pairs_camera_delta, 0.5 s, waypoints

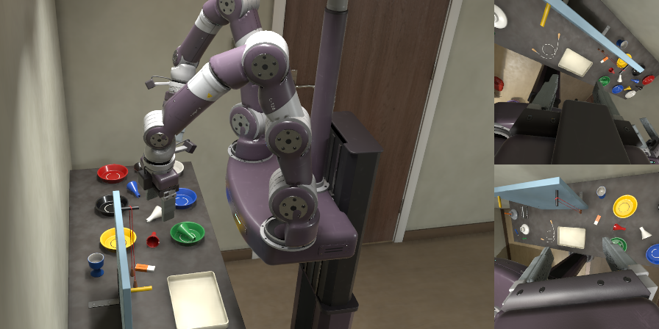R -222 -86 1712, -21 97 9, -47 -19 86, 94. L -205 94 1379, -9 75 66, -56 -58 58, 69. Camera 1281, 6 -86 -51

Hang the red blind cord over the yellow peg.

R: position x=-1 y=-35 z=+60 rotation rx=-0.1 ry=+8.9 rz=+5.0 | L: position x=-22 y=+7 z=+54 rotation rx=+10.7 ry=-15.1 rz=-9.0 grip=-11
